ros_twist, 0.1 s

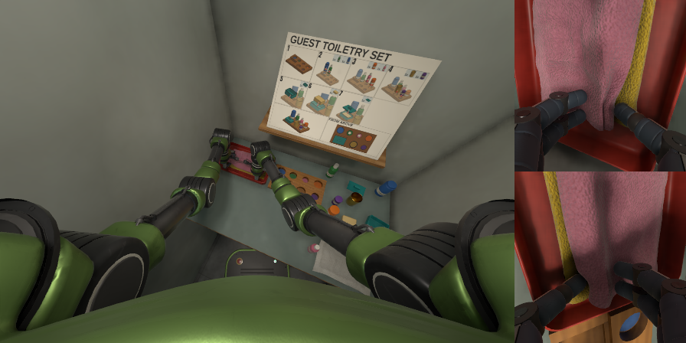R 597 -20 845, 35 -15 -93, 86 -35 38, 29, tips 0 -24 146, 12 22 146, -12 22 147. L 671 162 844, 34 -15 -93, -86 36 -37, 29, tips 0 23 146, 12 -22 147, -12 -22 147. Base. Head 0 60. Camera 102 1 1712, 49 0 -87, 0 -100 0

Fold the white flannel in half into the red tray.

right_twist: {linear: {x: -0.009, y: 0.006, z: 0.037}, angular: {x: -0.05, y: -0.08, z: 0.00}}
right_gripper: {position: 0.031}
right_thumb: {thumb_x: 0.000, thumb_y: 0.000, thumb_z: 0.000}
right_index: {index_x: 0.000, index_y: 0.000, index_z: 0.000}
right_middle: {middle_x: 0.000, middle_y: 0.000, middle_z: 0.000}
left_twist: {linear: {x: -0.007, y: 0.006, z: 0.038}, angular: {x: -0.04, y: -0.12, z: 0.00}}
left_gripper: {position: 0.030}
left_thumb: {thumb_x: 0.000, thumb_y: 0.000, thumb_z: 0.000}
left_index: {index_x: 0.000, index_y: 0.000, index_z: 0.000}
left_middle: {middle_x: 0.000, middle_y: -0.010, middle_z: 0.001}
cmd_vel: {linear: {x: 0.000, y: 0.000}, angular: {z: 0.00}}
head: {pan: 0.00, tilt: 0.00}
